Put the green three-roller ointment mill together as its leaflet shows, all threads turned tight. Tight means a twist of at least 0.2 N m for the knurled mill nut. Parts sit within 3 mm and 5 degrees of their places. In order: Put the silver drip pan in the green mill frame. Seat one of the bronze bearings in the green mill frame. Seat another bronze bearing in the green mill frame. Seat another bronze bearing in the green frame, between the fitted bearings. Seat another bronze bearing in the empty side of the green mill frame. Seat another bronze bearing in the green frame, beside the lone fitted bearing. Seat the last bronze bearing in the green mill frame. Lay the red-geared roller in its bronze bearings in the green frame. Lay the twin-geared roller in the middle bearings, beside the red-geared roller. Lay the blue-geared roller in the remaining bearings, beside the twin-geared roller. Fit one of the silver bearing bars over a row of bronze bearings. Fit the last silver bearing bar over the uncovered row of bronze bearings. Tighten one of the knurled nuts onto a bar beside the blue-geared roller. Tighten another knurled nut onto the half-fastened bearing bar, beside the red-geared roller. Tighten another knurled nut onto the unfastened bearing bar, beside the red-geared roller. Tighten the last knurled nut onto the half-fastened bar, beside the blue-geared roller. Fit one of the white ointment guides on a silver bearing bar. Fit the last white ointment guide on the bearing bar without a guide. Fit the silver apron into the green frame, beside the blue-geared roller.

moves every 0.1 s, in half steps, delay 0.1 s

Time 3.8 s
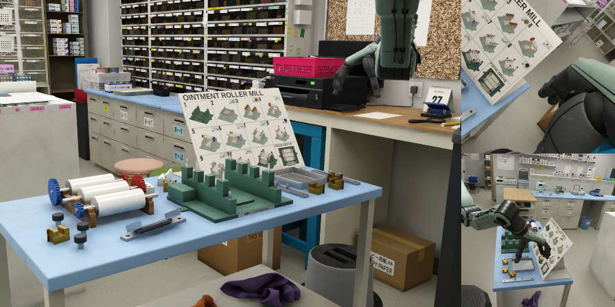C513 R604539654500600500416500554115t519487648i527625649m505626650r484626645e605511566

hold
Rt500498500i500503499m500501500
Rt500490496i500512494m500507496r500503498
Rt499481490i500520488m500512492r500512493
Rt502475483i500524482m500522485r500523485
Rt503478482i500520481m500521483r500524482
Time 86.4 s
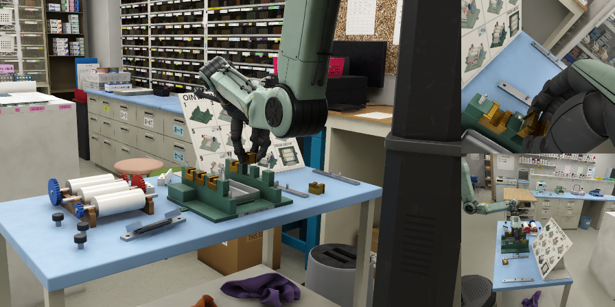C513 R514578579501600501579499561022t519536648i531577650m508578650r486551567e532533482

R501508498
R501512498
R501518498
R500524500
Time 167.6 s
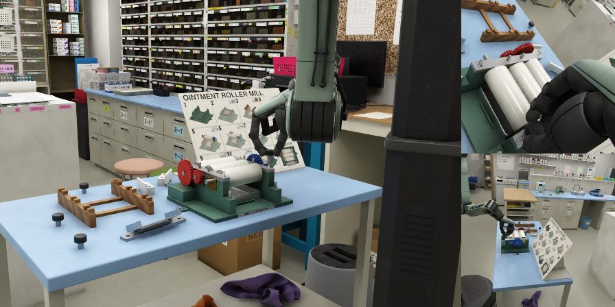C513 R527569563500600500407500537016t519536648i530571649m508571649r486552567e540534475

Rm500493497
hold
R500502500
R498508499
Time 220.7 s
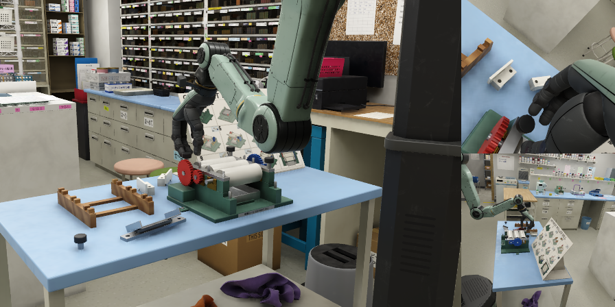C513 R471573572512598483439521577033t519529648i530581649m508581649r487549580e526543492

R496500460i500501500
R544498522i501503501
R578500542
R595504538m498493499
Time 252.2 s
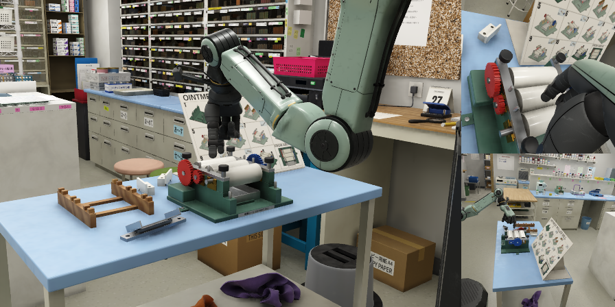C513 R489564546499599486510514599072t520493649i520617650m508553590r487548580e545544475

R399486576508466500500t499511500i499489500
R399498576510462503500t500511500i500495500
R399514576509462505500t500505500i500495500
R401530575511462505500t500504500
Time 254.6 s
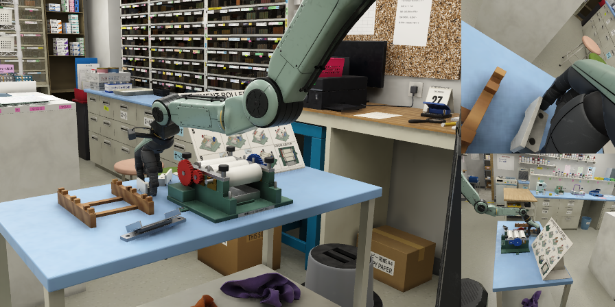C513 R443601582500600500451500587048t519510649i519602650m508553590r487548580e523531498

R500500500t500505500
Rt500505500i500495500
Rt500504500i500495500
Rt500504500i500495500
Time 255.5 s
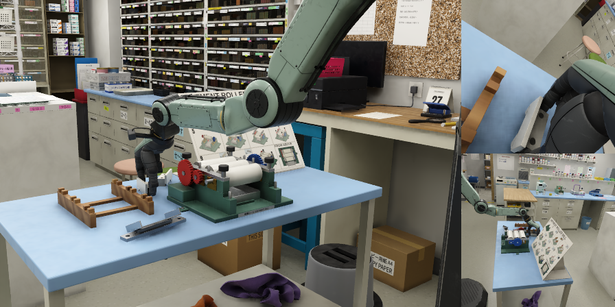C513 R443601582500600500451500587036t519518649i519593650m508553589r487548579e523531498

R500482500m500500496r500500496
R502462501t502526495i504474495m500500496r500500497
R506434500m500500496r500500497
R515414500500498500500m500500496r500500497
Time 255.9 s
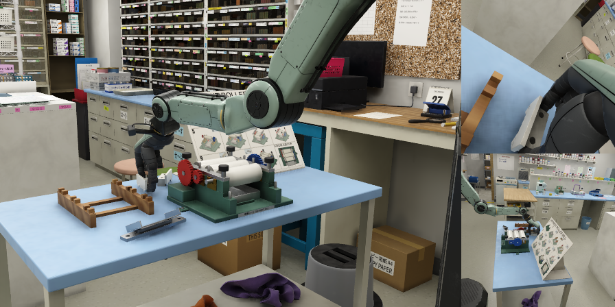C513 R443595582500600500451500587034t519519648i520592650m508552584r487549574e524532497

R533404499500496500500m500500496r500501497
R552402498498494499500
R573410497498494499500m500500496r500501497
R594422496499492498500
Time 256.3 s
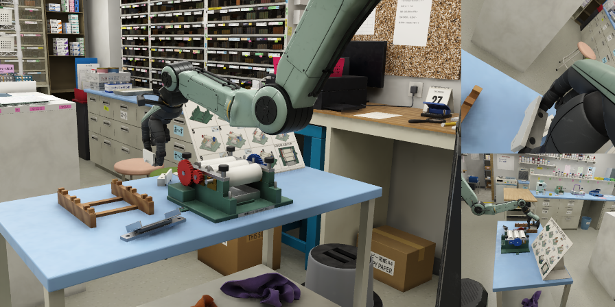C513 R452574582499600501449499586034t519519648i521592650m508552579r487549571e531535495

R611438497499492498500m500501497r500501497
R619454497498492499500
R626472495498492499500
R628484495499492498500m500501500r500501499
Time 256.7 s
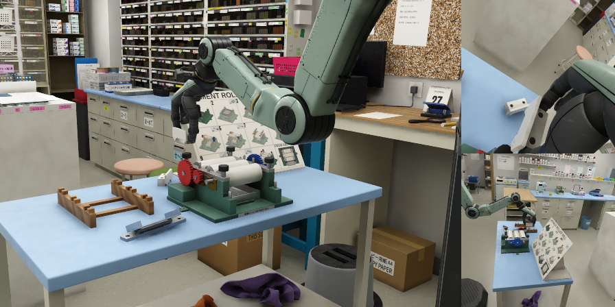C513 R477562581499600501443499582034t519519648i521592650m508553576r487550568e543540491

R628496495499494498500
R628508495499494498500
R611526495
R590540497498498499500
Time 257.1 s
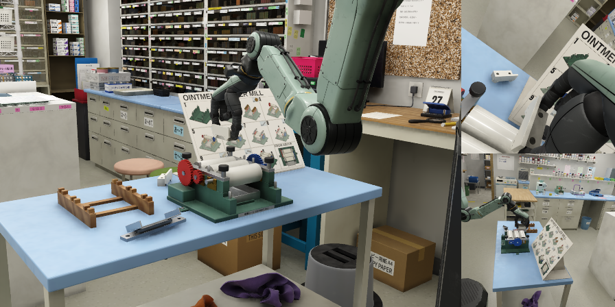C513 R505562580499600501440499580035t519519648i521592650m508554576r487551567e554543484

R554544500
R519540499
R502526499501500498500
R498510499
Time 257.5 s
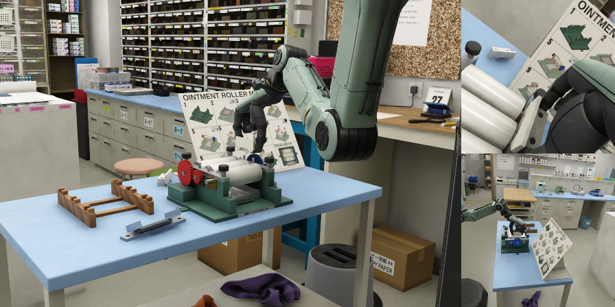C513 R514571579499600500439500579035t519519648i521592650m508554576r487551567e557544480

hold
Rt503526495
hold
R501500502498500499500
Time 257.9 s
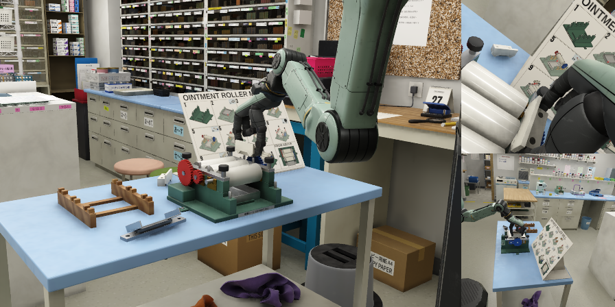C513 R514571579500600500439499579035t520519649i521592650m508554576r487551567e557544480

R501500502496502501500
R502504501
R502508501
R500512500
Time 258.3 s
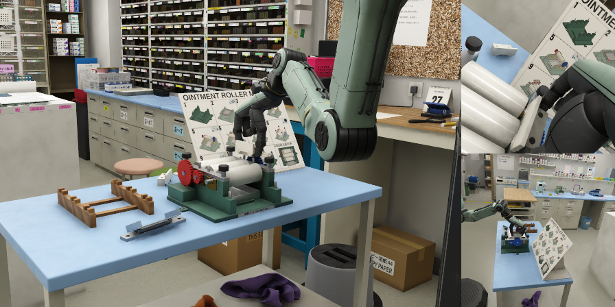C513 R515572579499600498440501580035t520519649i521592650m508554576r487551567e557544481

R500514500
R501518498
R501518498
R501510498
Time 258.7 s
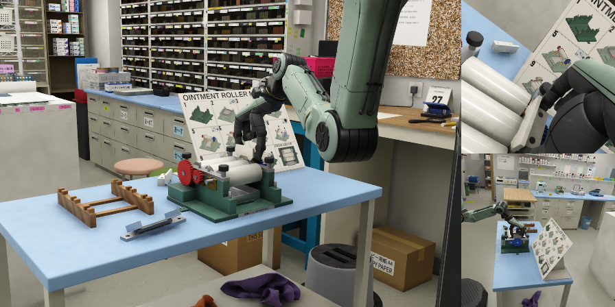C513 R514576580499600498440501580034t520520648i520592650m508554576r487551567e557544480

hold
hold
R501502498t502515498i501484498
Rt500503500i500497500
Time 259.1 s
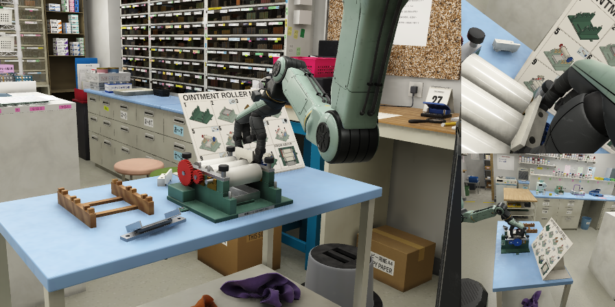C513 R514576580499600499440501580034t520520648i520592650m508554576r487551567e557544479

Rt500499500i500501500
R500498500
Rt500499500
Rt500499500i501500500
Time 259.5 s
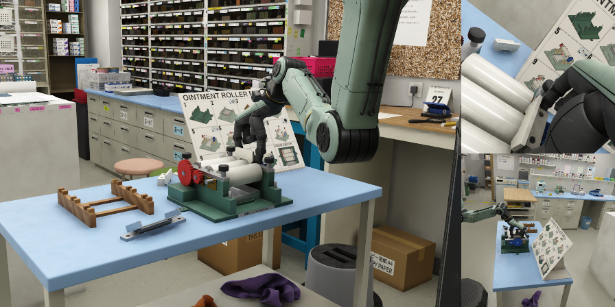C513 R514576579499600499440501580037t520518649i520595650m508554576r487551567e557544479

Rt500496500i500503500
Rt500491500i500508500m500499505r500498505
Ri499508500m500498509r500499506
Rt500495500i499505500m500498509r500500508
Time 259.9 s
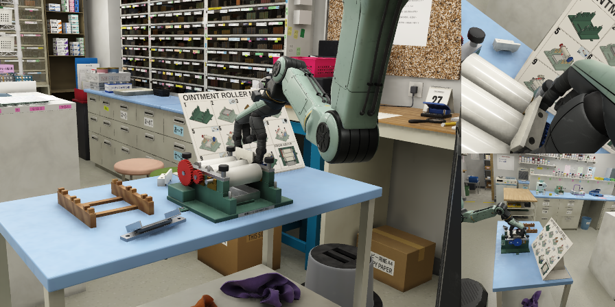C513 R514576579499600498440501580045t520512649i520600650m508553579r487550570e557544480

R500496500t500499500m500500507r500499507
R500474500m500500505
R498450499r500498504
R484440498499504502500m500500502
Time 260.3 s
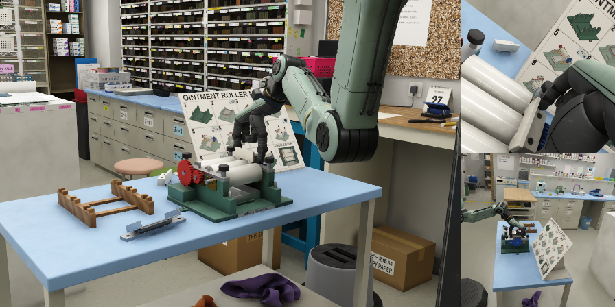C513 R514572579499600499440501580049t520509649i519603650m508552588r487549578e557544481

R462446494499508502500
R428458497499514504500
R398472502500522506500
R387486511502528509500
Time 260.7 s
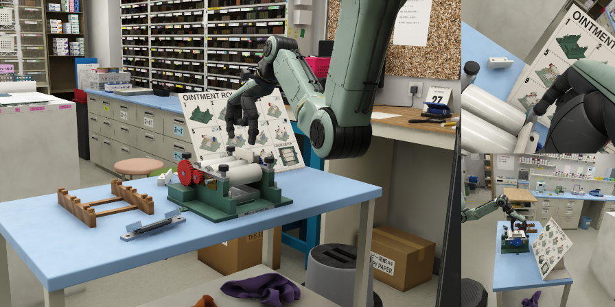C513 R503562579496600499447499585049t520509649i519603650m508552589r487548580e551543485

R387496521501532511500
R389506534503536513500
R395516544505536514500
R403530553505536512500
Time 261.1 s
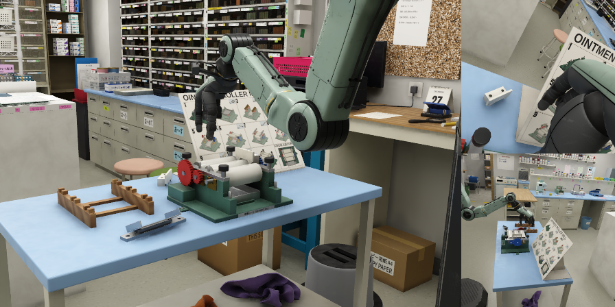C513 R477562585488599501471495596049t520509649i519603650m508552589r487548580e540539492

R414542558505536512500
R431552556508532510500
R447558552506526508500
R459566545507522506500
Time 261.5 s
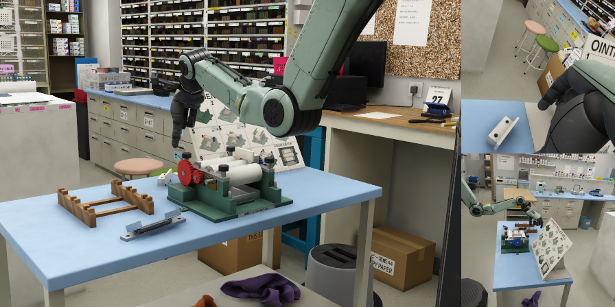C513 R459571597483598508496491600049t520509649i519603650m508552589r487548580e528533499

R472576536507518506500
R481576524505512505500
R492558512
R501534504
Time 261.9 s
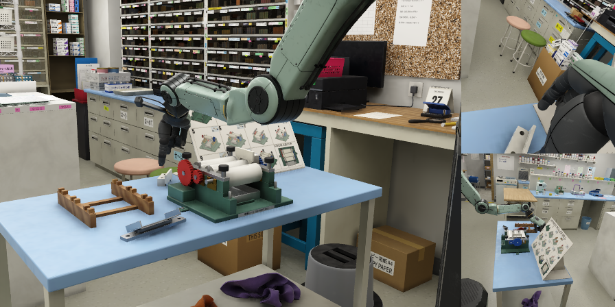C513 R452586604480597513508488599049t520509649i519603650m508552589r487548580e523528503

R504516501
hold
hold
hold
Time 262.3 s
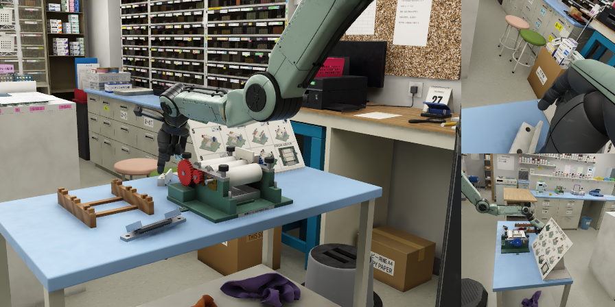C513 R452589605480597514508488599049t520509649i519603650m508552589r487548580e523528503

hold
R499524502
R497546503
R495550503
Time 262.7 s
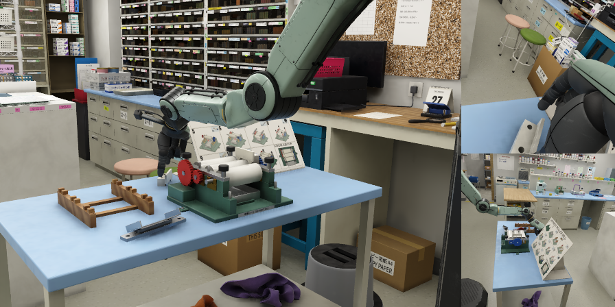C513 R452595605480597514508488599049t520509649i519603650m508552589r487548580e522527504

R493544502500502500500
R498526501
R500506500500500500500
hold
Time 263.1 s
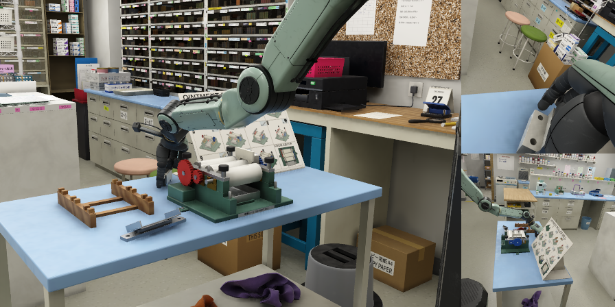C513 R451600605480597513509488599049t520510649i519603650m508552589r487548580e520525506

hold
R500502500t499502500i500499500
Rt499505500i500495500
hold
Ri500495500
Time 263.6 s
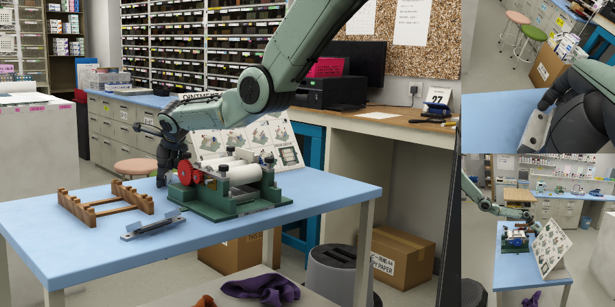C513 R451601605480597513509488599044t520512649i519599650m508552589r487548580e520525506

Rt500505500i500495500
Ri500495500
Rt500504500i500495500
Rt500504500i500495500
Rt499500500i500499500
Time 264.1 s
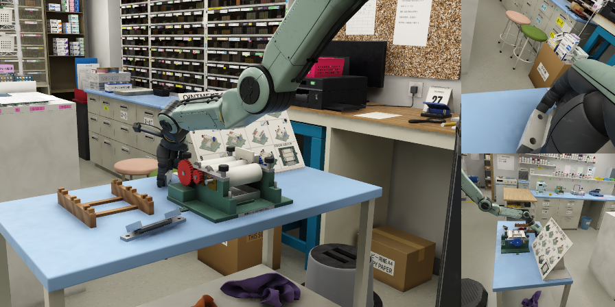C513 R451601605480597513509488599037t520516649i519593650m508552589r487548580e520525506

Rt500509499i501491499m500500499r500500499
Rt501519498i502482497m500500496r500500497
Rt501527496i503475495r500500496
R500498500m500500496
R500484500t502527495i504474494m500500496r500500496
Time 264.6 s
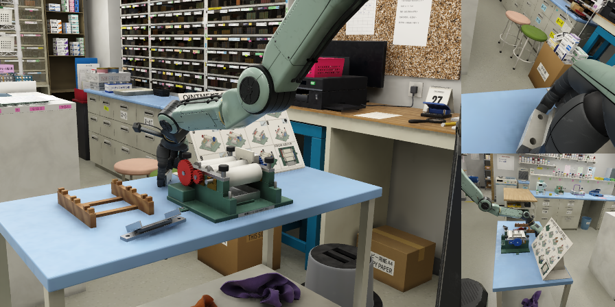C513 R451601605480597513509488599034t520518649i519591650m508552585r487548576e520525506

R500464500m500500496
R499440496m500500496r500500497
R499422487m500500496r500501497
R500416475
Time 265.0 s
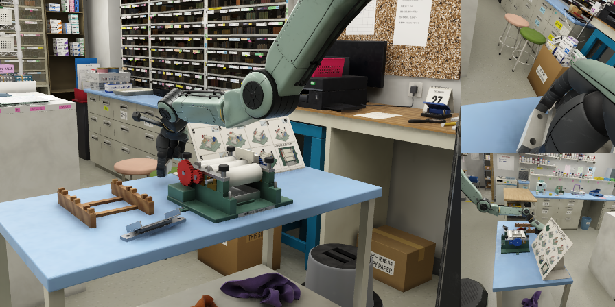C513 R451588604480597514509488599034t520518649i521591650m508552580r487548572e522528503

R502416463m500500497r500501497
R505420450
R511426437m500501498r500501497
R518434426498496499500
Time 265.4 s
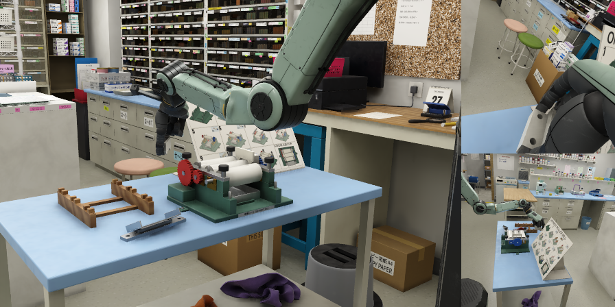C513 R453571593480597514509488599034t520518649i521591650m508553577r487550569e526533495

R525448422498486499500
R533462424501474498500t503527495i502474495m500501499r500502499
R546474423499460498500
R559482421498448499500
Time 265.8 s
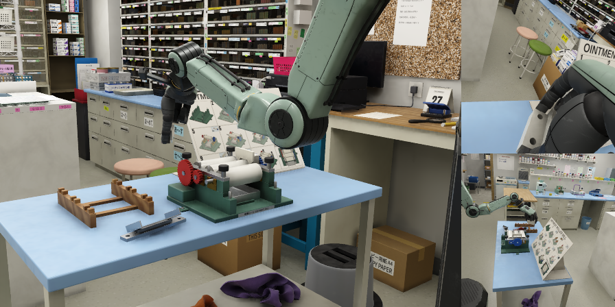C513 R460561576479597510490487599035t520518649i520591650m508554576r487552567e537541484

R568492425498442501500
R576504433498442499500
R580512443498446499500
R570526455498458501500
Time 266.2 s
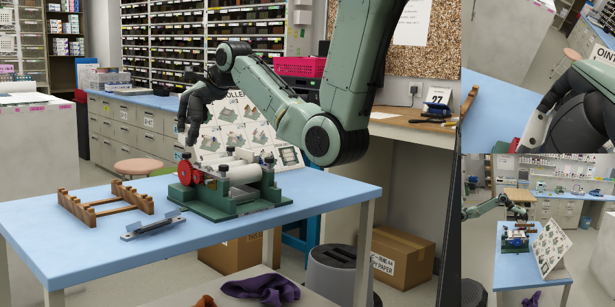C513 R477561560477597500450488586035t521518649i519591650m508554576r487552567e554545472

R558538470498472501500
R535542485498486499500
R512538495
R500524500
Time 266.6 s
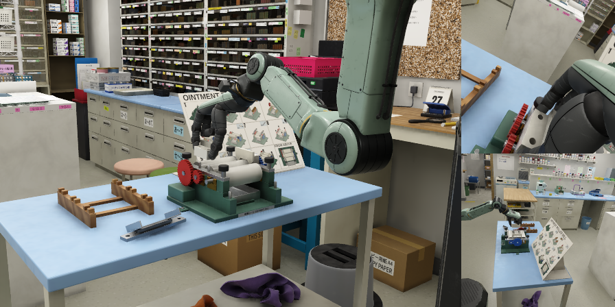C513 R485570556476597496439488578035t521518649i519591650m508554576r487552567e559546466

hold
hold
hold
R500500500502498494500
R500502500505498491500
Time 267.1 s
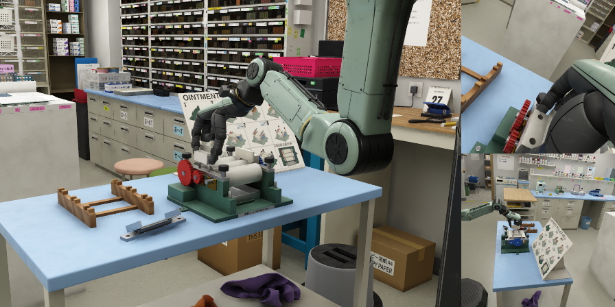C513 R485571556477597496439488578035t521518649i519591650m508554576r487552567e559546465

R498506499502498494500
R498510499
R500514500
R502516501t501527494i504474494
